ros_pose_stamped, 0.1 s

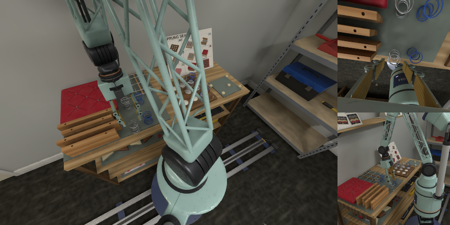R 383 -57 125, -21 12 -97, -53 -85 1, 72. Base. Head -58 54. Camera 19 148 687, 31 -50 -81, -85 -53 0
pose: {position: {x: 0.3829, y: -0.0568, z: 0.1246}, orientation: {x: -0.954, y: 0.273, z: 0.117, w: 0.027}}
gripper: {position: 0.0719}
base: {forward: 0.0000, left: 0.0000, turn_left: 0.000}
head: {pan: -1.011, tilt: 0.944}

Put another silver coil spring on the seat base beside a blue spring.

pose: {position: {x: 0.3828, y: -0.0566, z: 0.1247}, orientation: {x: -0.954, y: 0.274, z: 0.116, w: 0.033}}
base: {forward: 0.0002, left: 0.0000, turn_left: 0.000}
